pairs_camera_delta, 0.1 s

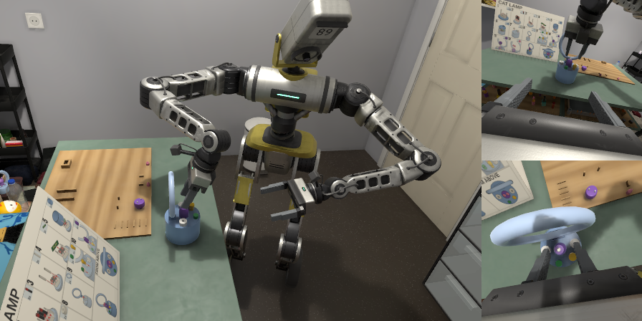R -161 109 1002, -46 77 43, -16 -55 82, 46. L 85 127 1024, -97 21 -9, -20 -56 81, 110. Base. Camera 798, 9 -82 -56

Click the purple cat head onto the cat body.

R: position x=+1 y=-34 z=+35 rotation rx=-3.6 ry=+11.0 rz=-2.5 grip=+1 | L: position x=+0 y=+0 z=+0 | base forward=+0 left=+0 turn_left=+0.0
